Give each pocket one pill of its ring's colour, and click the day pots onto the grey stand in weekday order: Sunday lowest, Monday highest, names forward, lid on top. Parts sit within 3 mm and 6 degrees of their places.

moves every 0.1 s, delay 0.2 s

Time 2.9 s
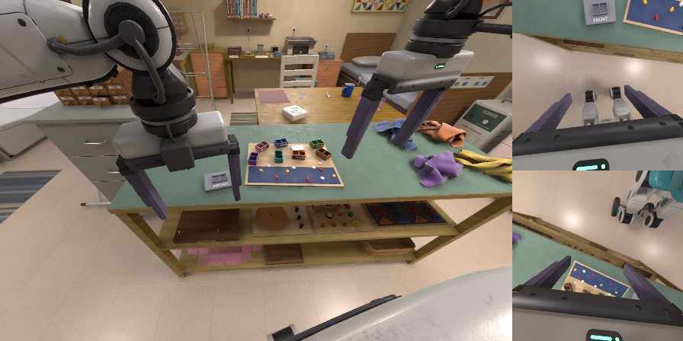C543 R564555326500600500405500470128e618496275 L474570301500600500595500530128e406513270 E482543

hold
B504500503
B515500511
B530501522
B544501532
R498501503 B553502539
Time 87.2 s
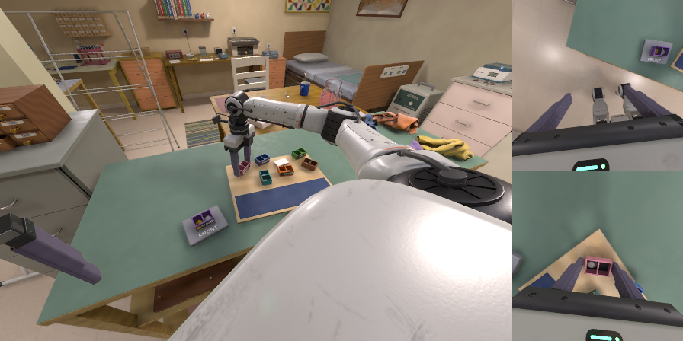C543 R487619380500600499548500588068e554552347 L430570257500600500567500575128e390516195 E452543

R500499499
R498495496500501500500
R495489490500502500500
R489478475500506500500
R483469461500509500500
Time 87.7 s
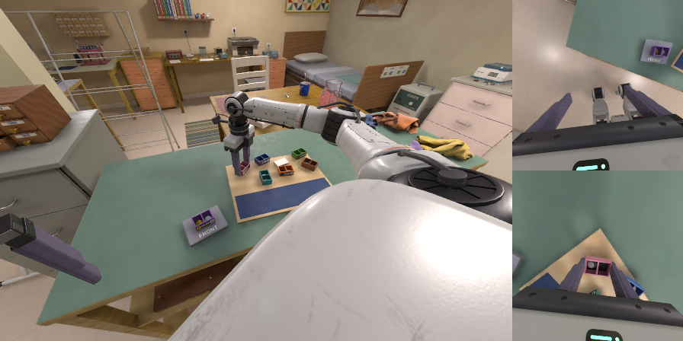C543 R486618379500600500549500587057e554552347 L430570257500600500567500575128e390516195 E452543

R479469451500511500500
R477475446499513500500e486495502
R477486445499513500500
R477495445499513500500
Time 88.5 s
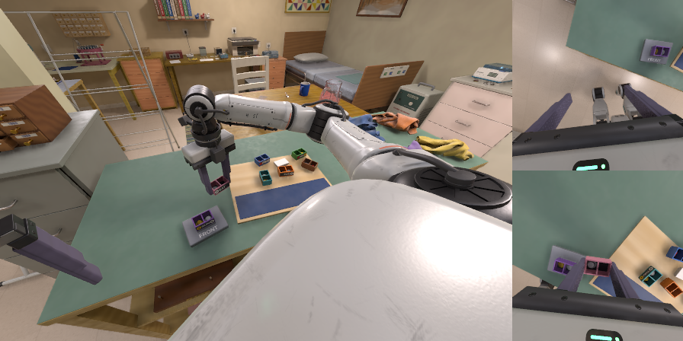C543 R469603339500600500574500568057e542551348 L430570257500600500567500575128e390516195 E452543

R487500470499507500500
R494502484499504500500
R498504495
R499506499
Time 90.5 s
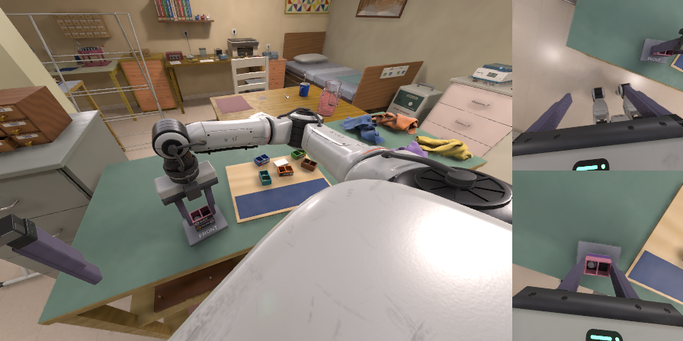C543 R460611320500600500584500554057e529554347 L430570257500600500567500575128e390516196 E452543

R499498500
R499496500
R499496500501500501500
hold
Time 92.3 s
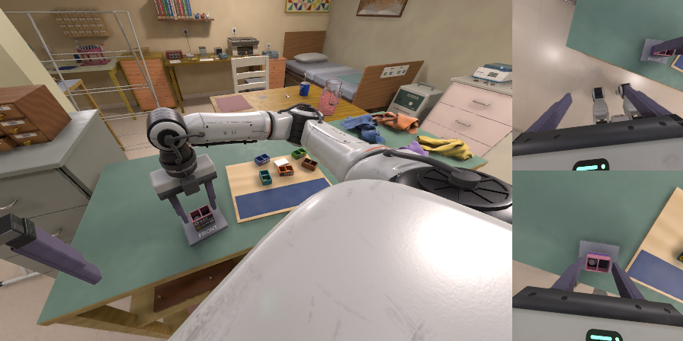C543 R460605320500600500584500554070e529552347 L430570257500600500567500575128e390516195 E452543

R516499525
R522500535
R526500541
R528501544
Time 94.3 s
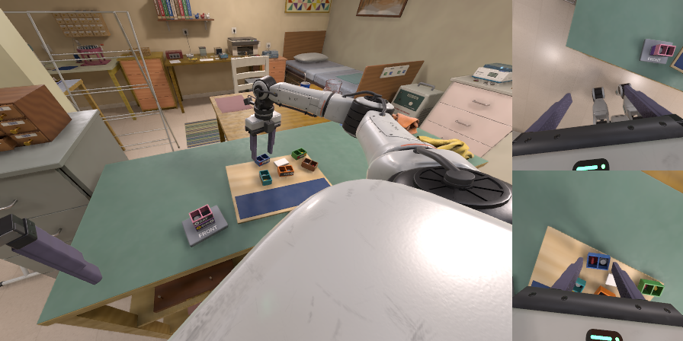C543 R507611393499600500583501556070e566546346 L430570257500600500567500575128e390516195 E452543

R500505500500500499500
R500511500
R499515500
R499515500
R500512500
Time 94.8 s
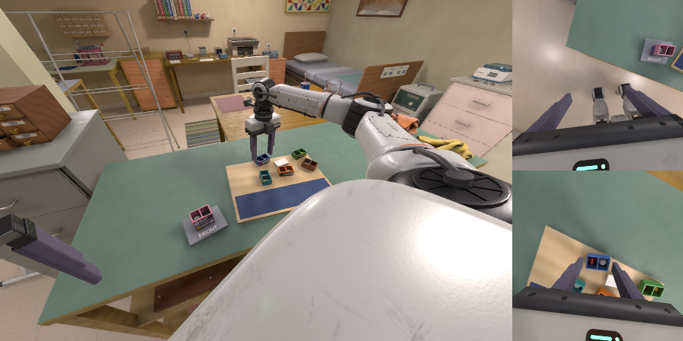C543 R507614393500600500583500556070e566547346 L430570257500600500567500575128e390516195 E452543

R500507500500500500478
R500503500
hold
hold
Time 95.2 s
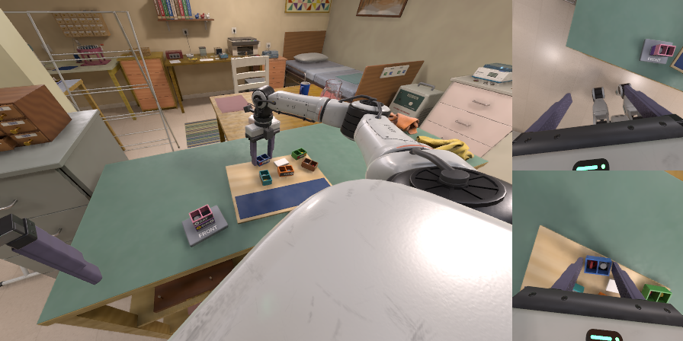C543 R507619393500600500583500556070e565548346 L430570257500600500567500575128e390516195 E452543

hold
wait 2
R499498500
R498495497
R492488488
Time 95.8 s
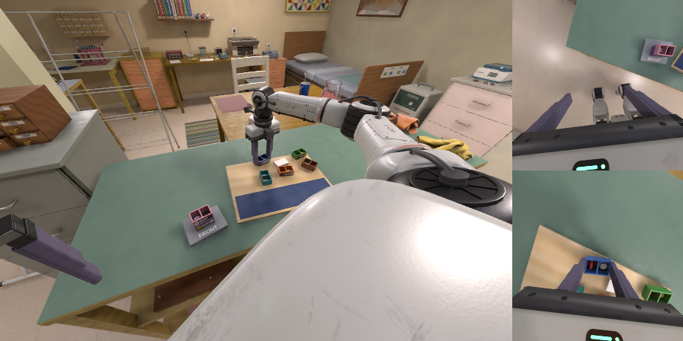C543 R507619393500600500583500556057e565548346 L430570257500600500567500575128e390516195 E452543

R486481477
R478476464
R471474455
R468473450
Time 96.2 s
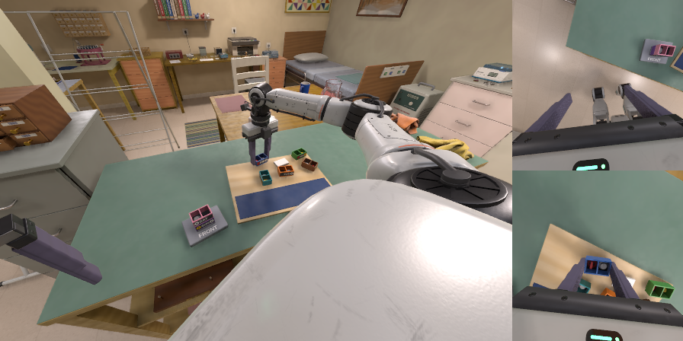C543 R504614388500600500583500556057e566547346 L430570257500600500567500575128e390516195 E452543

R468474448
R468478448499501500500
R467483448
R467490448e470498505
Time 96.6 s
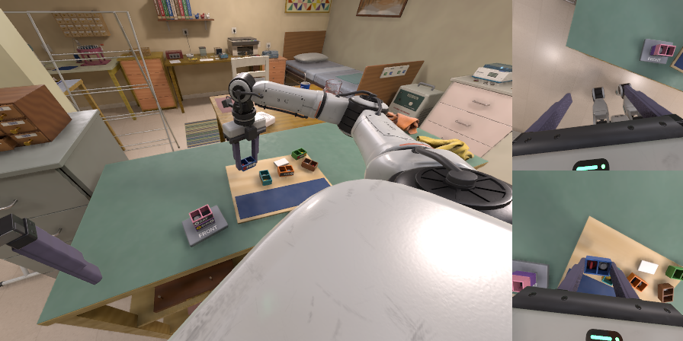C543 R490602367500600501583499556057e562546347 L430570257500600500567500575128e390516195 E452543

R468496448e467501503
R468499449e463506501
R468500449499501501500e460504499
R470500453e461494498
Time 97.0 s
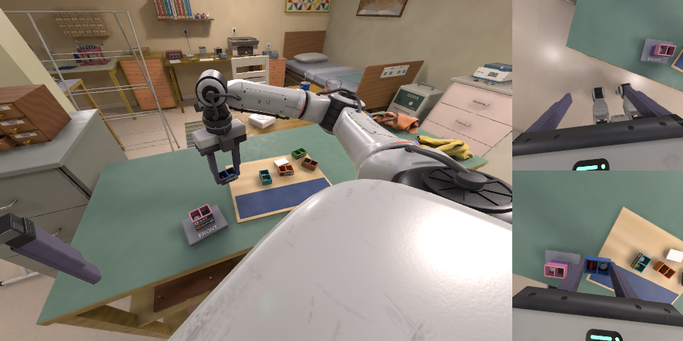C543 R476597344501600501584499555057e549546349 L430570257500600500567500575128e390516195 E452543

R474500458e465491497
R483501472
R491502486
R497504495
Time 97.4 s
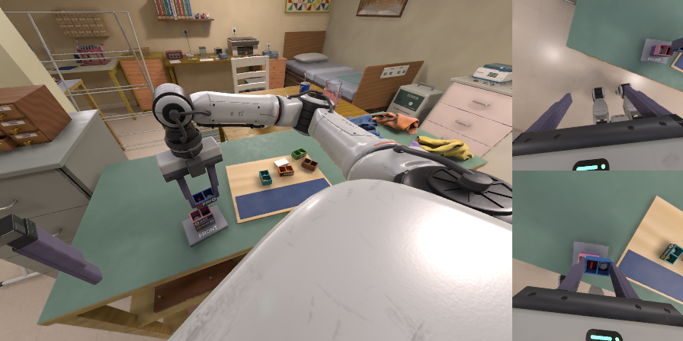C543 R463597323500600500584500554057e532545348 L430570257500600500567500575128e390516195 E452543

R499506499
R500504500
hold
hold
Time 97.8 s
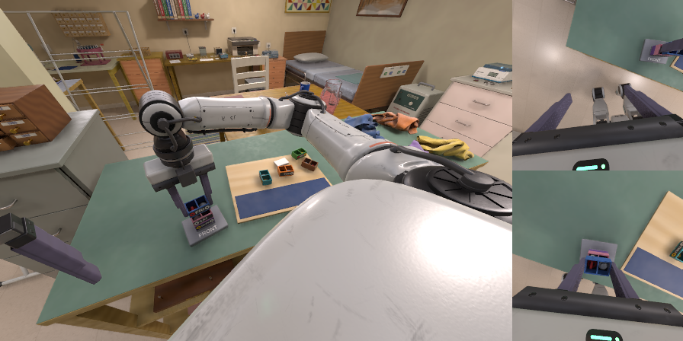C543 R461599319500600500584500554057e529545348 L430570257500600500567500575128e390516195 E452543

R500505500
R500509500
R501509500
R500508500
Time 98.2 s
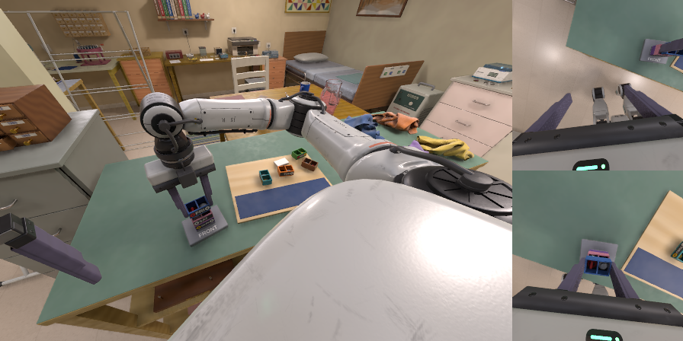C543 R461600319500600500584500554057e529546348 L430570257500600500567500575128e390516195 E452543

R500509500
R501510500500500499500
R503517500499500498500
R504524500499500497500
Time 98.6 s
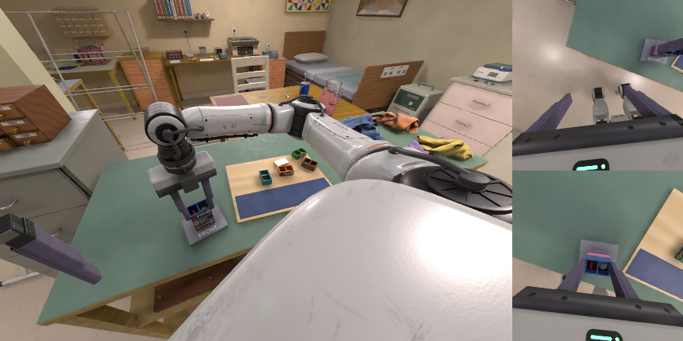C543 R461604319500600500584500554057e530548347 L430570257500600500567500575128e390516195 E452543

R504519499499500498500
R503511499500500499500
R502506499
R501501499500500500500
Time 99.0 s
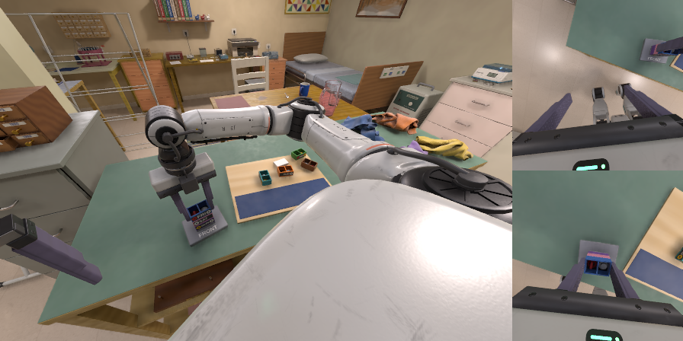C543 R460605320500600500584500554057e529548348 L430570257500600500567500575128e390516196 E452543

R501499499
R501498499
hold
hold
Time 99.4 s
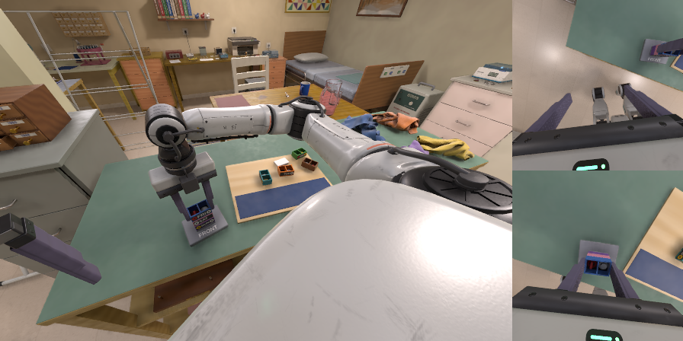C543 R461604319500600500584500554057e530548347 L430570257500600500567500575128e390516195 E452543

R500498499500500500513
hold
hold
hold
hold
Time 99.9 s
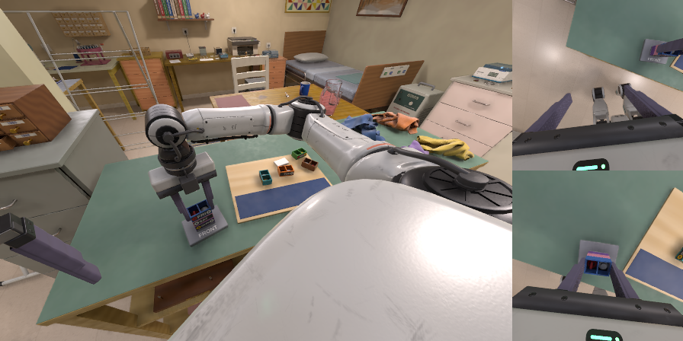C543 R461604319500600500584500554057e530548347 L430570257500600500567500575128e390516195 E452543

hold
R500496500
R500489500
R500485500500500500478
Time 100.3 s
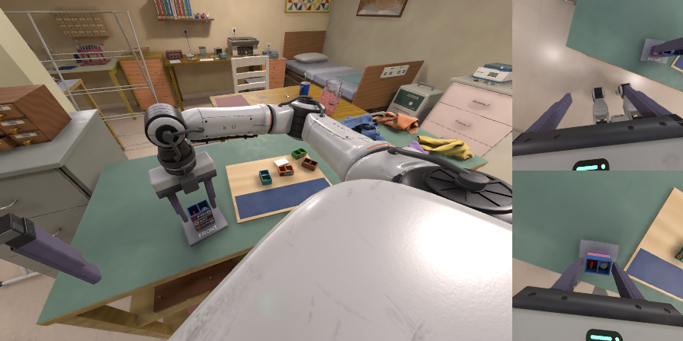C543 R461604319500600500584500554070e529548347 L431570257500600500567500575128e390516195 E452543

R500484500
R502487502
R505494505500501499500
R514499514500503499500
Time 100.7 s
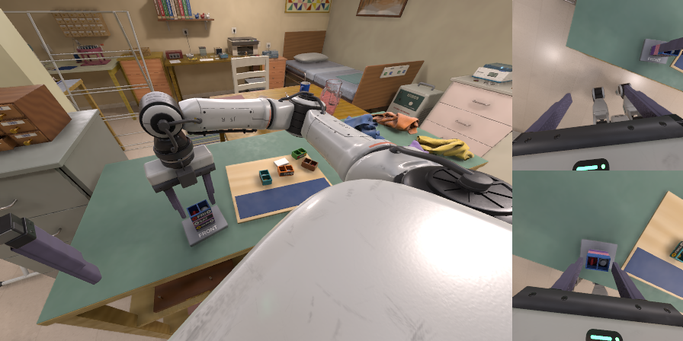C543 R461598319500600500584500554070e529545348 L430570257500600500567500575128e390516195 E452543

R526501525500506500500
R536501534500507500500
R542500540500508500500
R544503542500508500500
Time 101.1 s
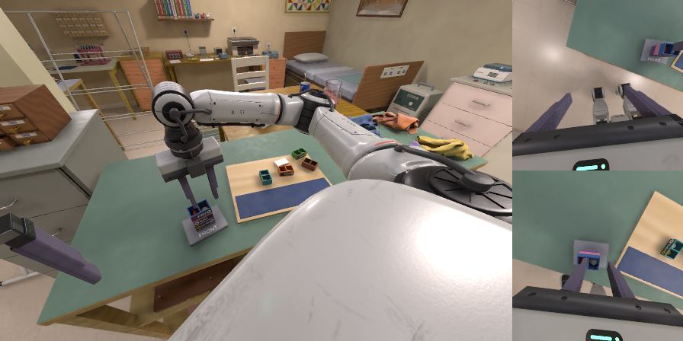C543 R467596325500600500587500550048e537544349 L431570257500600500567500575128e390516195 E452543

R544509542500509500500
R544516542500509500500
R544521543500509499500
R542523541500508499500
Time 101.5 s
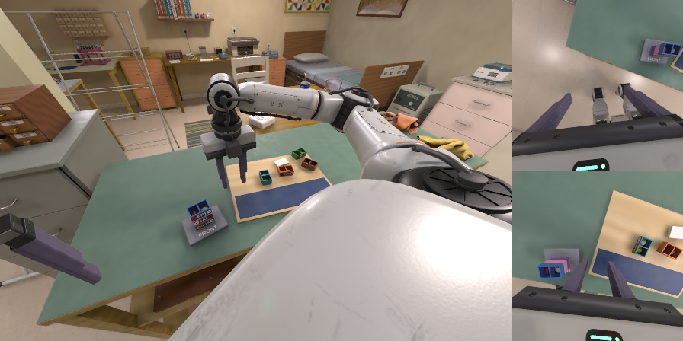C543 R486598343500600500592500538048e560544348 L430570257500600500567500575128e390516195 E452543

R538523538501507500500
R530518529501506500500
R518510517
R508505508500502500500
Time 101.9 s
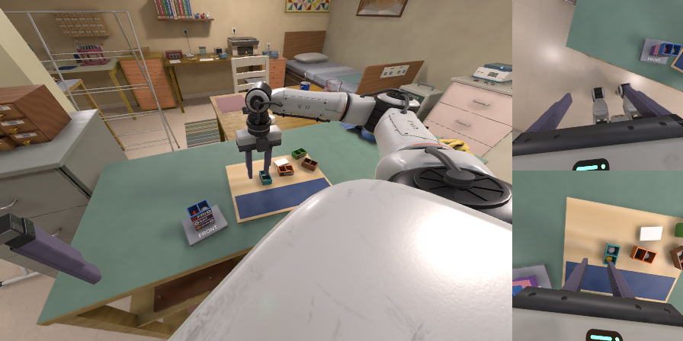C543 R502607359500600500596500528048e577543342 L430570257500600500567500575128e390516195 E452543

hold
hold
hold
hold
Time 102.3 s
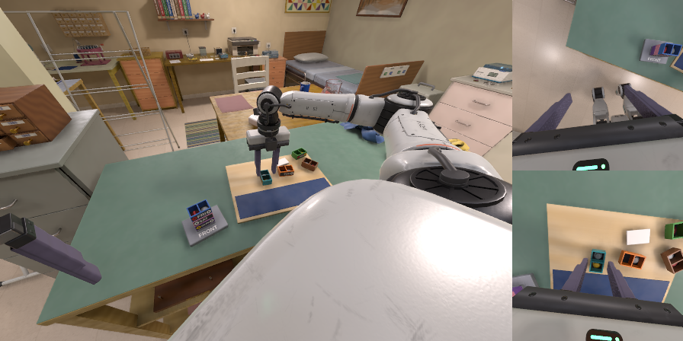C543 R510611366500600500597500523048e580542340 L430570257500600500567500575128e390516195 E452543

R499505500
R499510500
R500514500
R500515500
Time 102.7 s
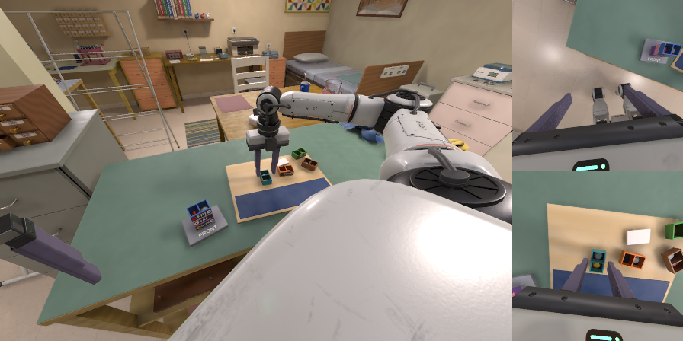C543 R509612366500600500597500523048e580542340 L430570257500600500567500575128e390516195 E452543

R500513500
R500508500500499500478
R500504500
R500501500501500500500
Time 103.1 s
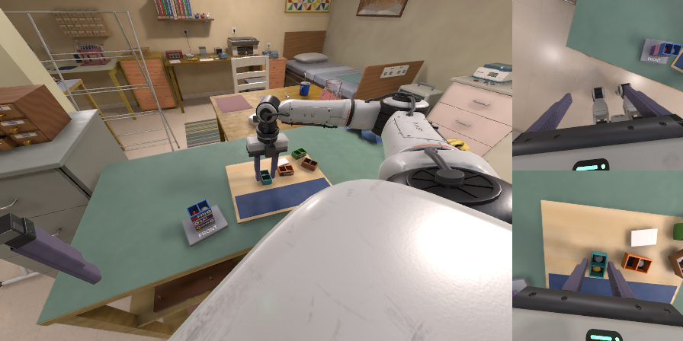C543 R509618366500600500597500523048e580544340 L430570257500600500567500575128e390516195 E452543

hold
hold
R500498500
R500494500
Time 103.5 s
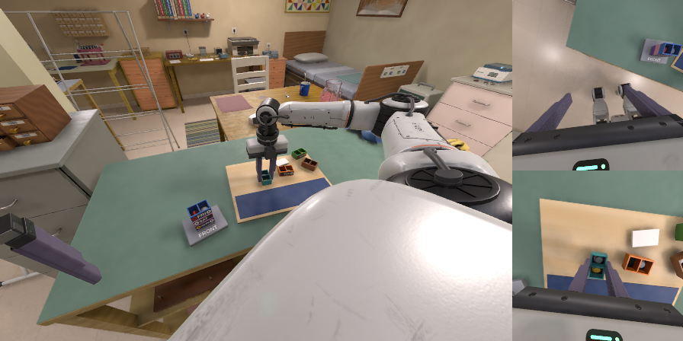C543 R509619366500600500597500523035e580544340 L430570257500600500567500575128e390516195 E452543

R497487498500497500500
R493480493500492500500e495494503
R483475483500481499500
R474473474499471499500
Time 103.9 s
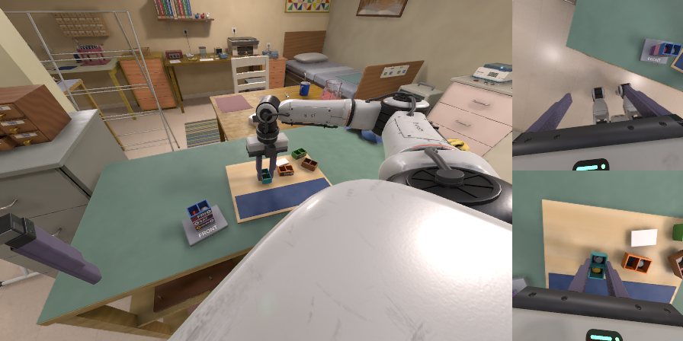C543 R509616366500600501597500525035e580543340 L430570257500600500567500575128e390516195 E452543

R467473469499464500500
R464472466499460500500
R463473464500459500500
R463474465500459500500
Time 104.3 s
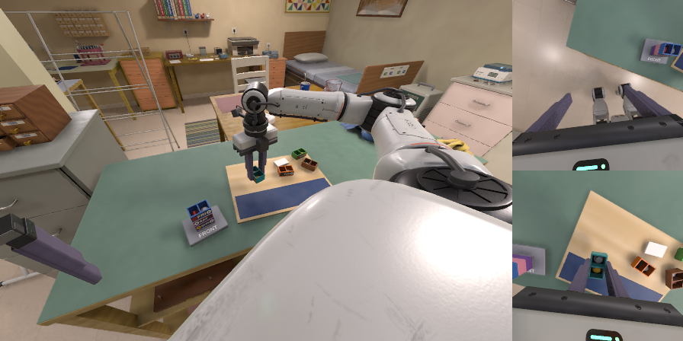C543 R501606357501600500584499555035e572543344 L430570257500600500567500575128e390516195 E452543

R464479464499459500500
R464485465499459500500
R463492465499459500500e455497503
R463497465499460500500e458492501
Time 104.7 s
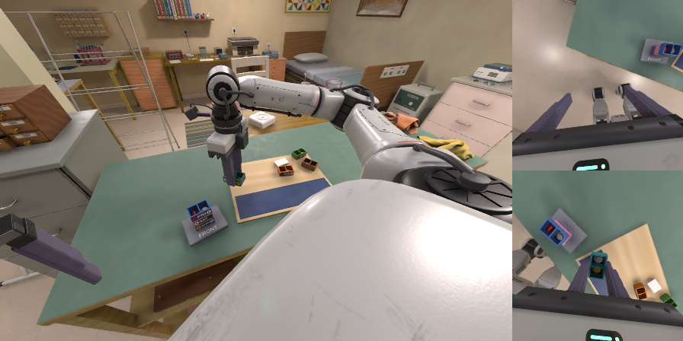C543 R484594342500600501535499594035e555543349 L430570257500600500567500575128e390516195 E452543

R466500467500462501500e461489498
R471500472500467501500e466494496
R480501481499478500500e475497496
R490503490499488500500e489502498
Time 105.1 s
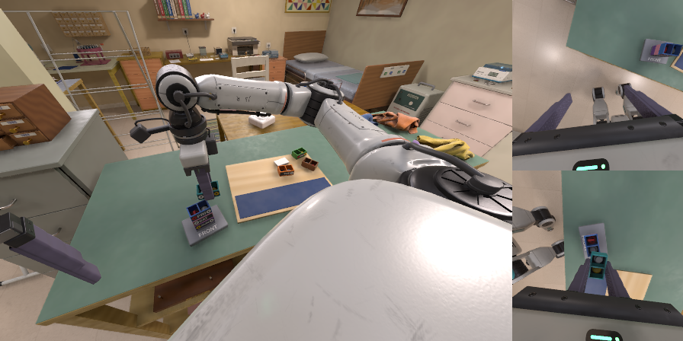C543 R468591327501600500473500596035e535539349 L430570257500600500567500575128e390516195 E452543

R496504496500495501500e496502499
R499505499e500503500
R500504500
hold
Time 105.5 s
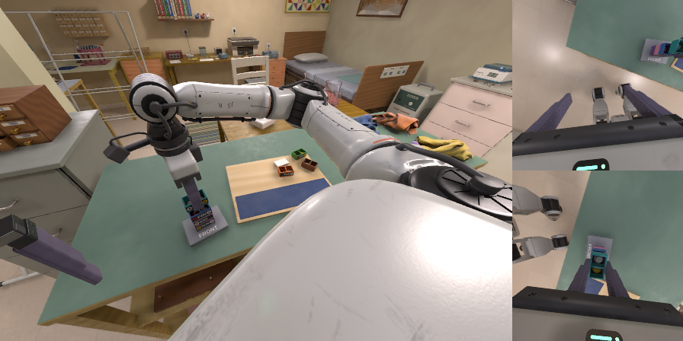C543 R461592319500600500446500584035e528540348 L430570257500600500567500575128e390516195 E452543

hold
hold
R501505501
R501509501
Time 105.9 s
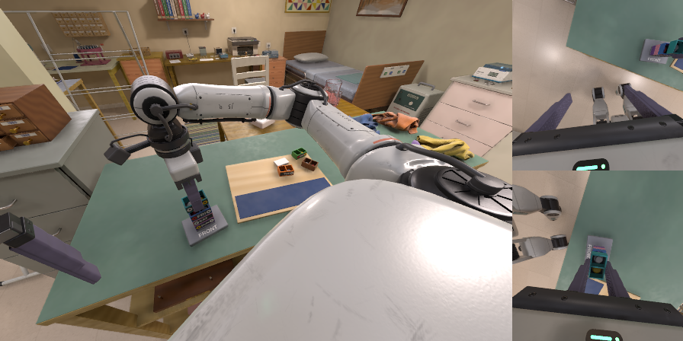C543 R461593319500600500446500584035e528540348 L430570257500600500567500575128e390516195 E452543

R501509500
R500508500
R500509500
R501511500499500499500
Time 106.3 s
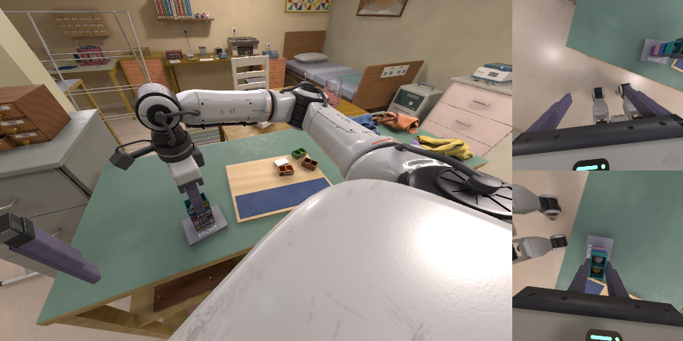C543 R461596319500600500446500584035e529541348 L430570257500600500567500575128e390516195 E452543

R502516500
R504524500499500498500
R503519500
R502511500499500498500
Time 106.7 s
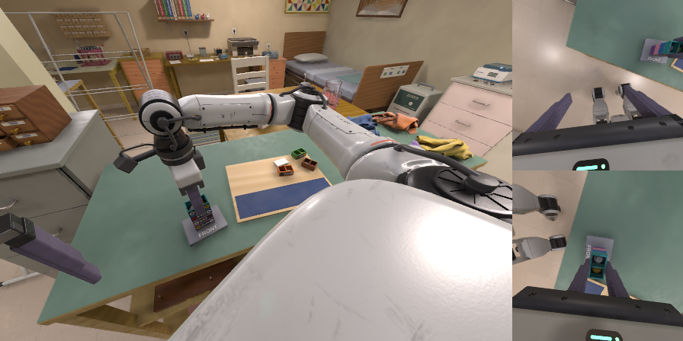C543 R460598320500600500446500584035e529543349 L430570257500600500567500574128e390516196 E452543

R501505500500500499500
R501501499500500500500
R501499499
R500498500
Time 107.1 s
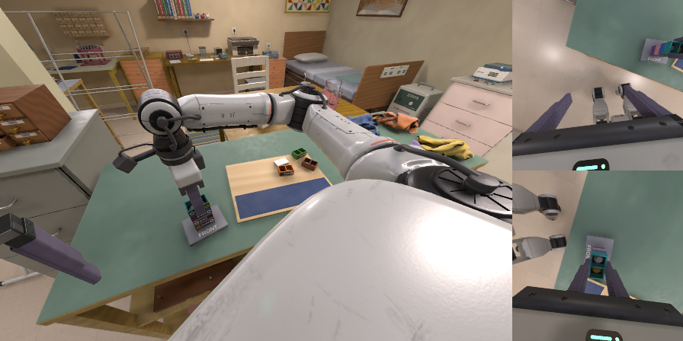C543 R461598320500600500446500584035e529542348 L430570257500600500567500575128e390516195 E452543

hold
hold
R500498499500500500513
hold
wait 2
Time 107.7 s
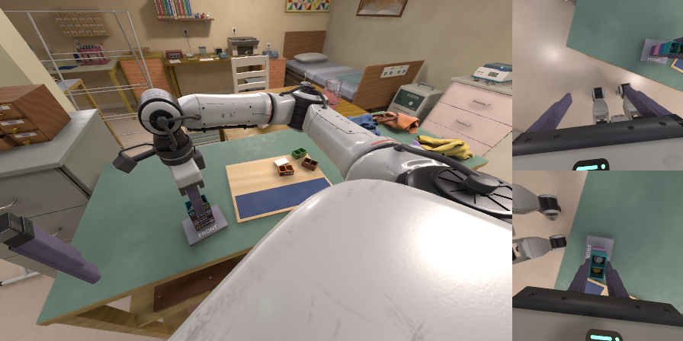C543 R461598319500600500446500584035e529542348 L430570257500600500567500575128e390516195 E452543

hold
hold
R500497501
R500490500
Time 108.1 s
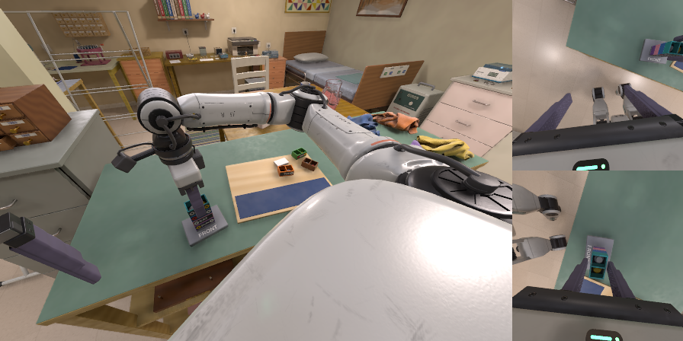C543 R461597319500600500446500584048e529542348 L430570257500600500567500575128e390516195 E452543

R500485500
R501484500
R502487502
R505494505
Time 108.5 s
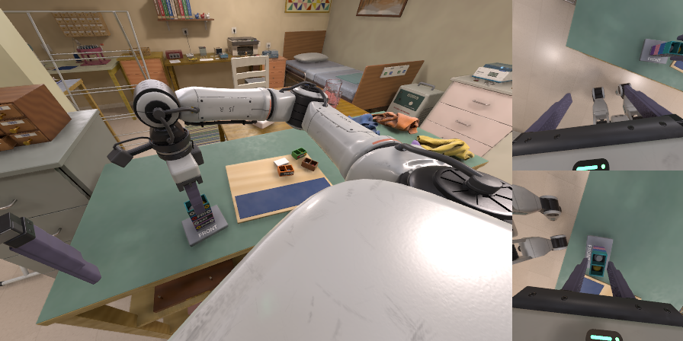C543 R461594319500600500446500584048e529540348 L430570257500600500567500575128e390516195 E452543

R514499514
R526501525
R536501534
R542500540
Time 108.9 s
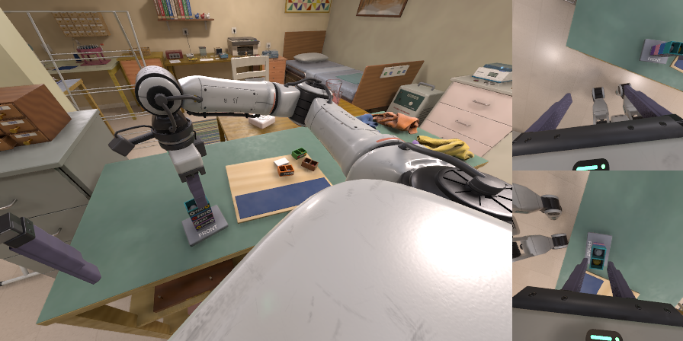C543 R463590321500600500446500584048e532539349 L431570257500600500567500575128e390516195 E452543

R544500542
R544501542e551495494
R544505542
R544509543
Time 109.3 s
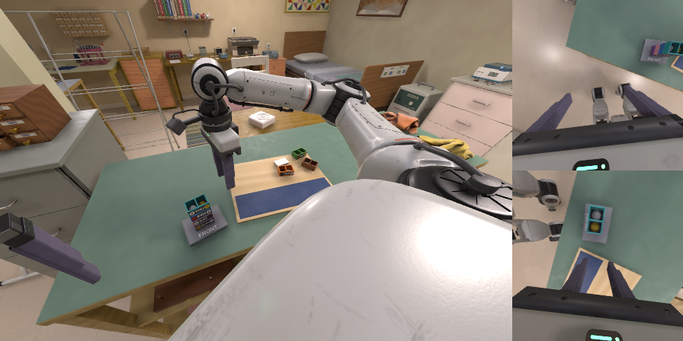C543 R481590339500600500446500584048e554539349 L430570257500600500567500575128e390516195 E452543

R544512543500501499500
R544514543
R544515542
R544516542501500500500
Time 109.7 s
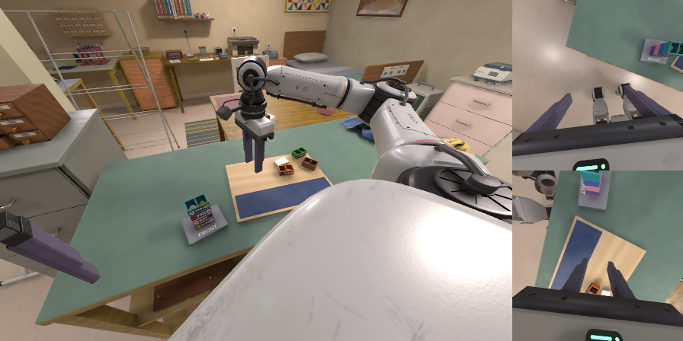C543 R501593358500600499447501585048e574538344 L430569257500600500567500575128e390516195 E452543

R544516542e521495488
R544516542
R543515542
R543516543501501500500
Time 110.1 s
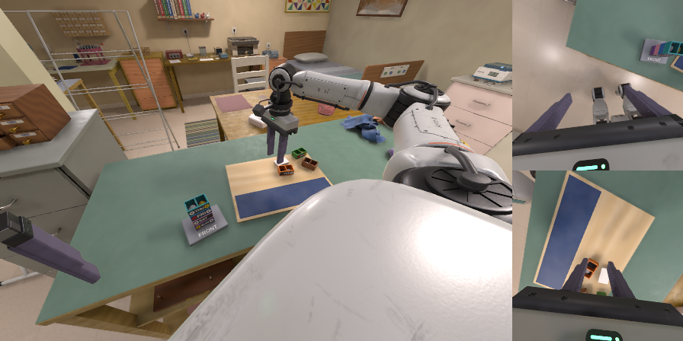C543 R521601376500600499447501585048e585538338 L431570257500600500567500575128e390516195 E452543

R542515541
R539514537
R530510529
R517506517
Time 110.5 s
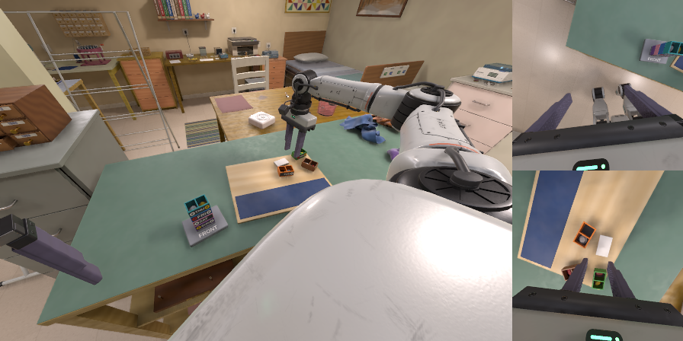C543 R540608395499600499448500585048e587539336 L431570257500600500567500575128e390516195 E452543

R506503508
hold
hold
hold
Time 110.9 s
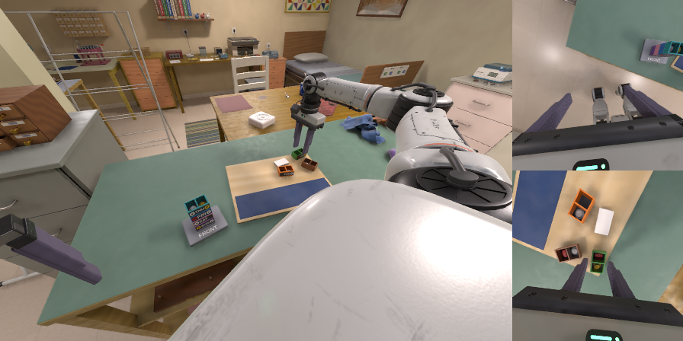C543 R549611403499600500448500585048e585540338 L430570257500600500567500575128e390516195 E452543

hold
R500505500
R500510500
R500514500
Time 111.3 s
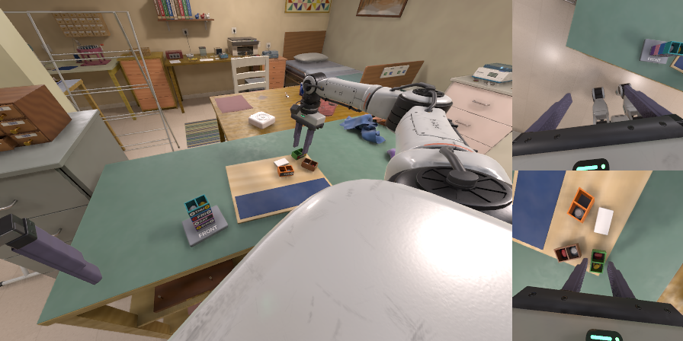C543 R549611403500600500448500585048e585540338 L430570257500600500567500575128e390516195 E452543

R500515501
R500513500
R499508500500500500478
hold
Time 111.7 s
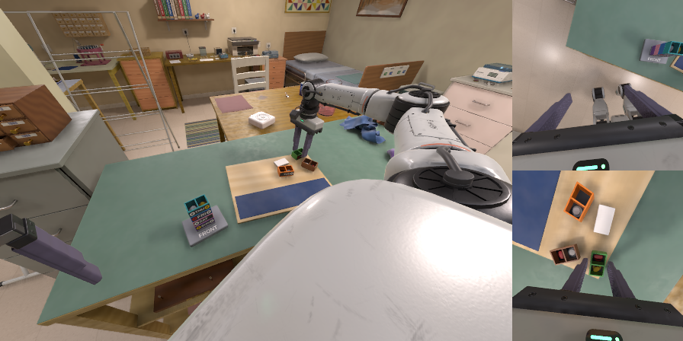C543 R549617404500600500448500585048e585540338 L430570257500600500567500575128e390516195 E452543

R500501500
hold
hold
hold
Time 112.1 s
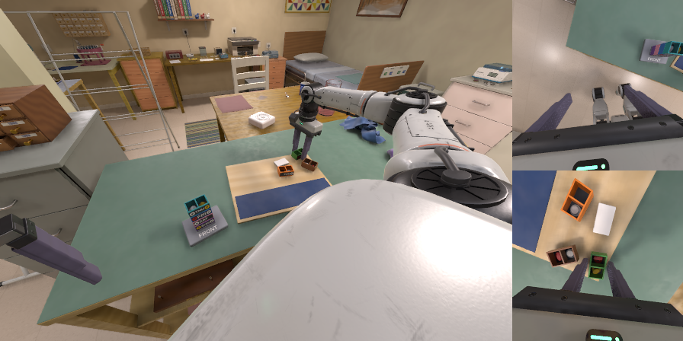C543 R549619404500600500448500585048e584541338 L430570257500600500567500575128e390516195 E452543

hold
R500498500
R500494500
R500486500
R499479499
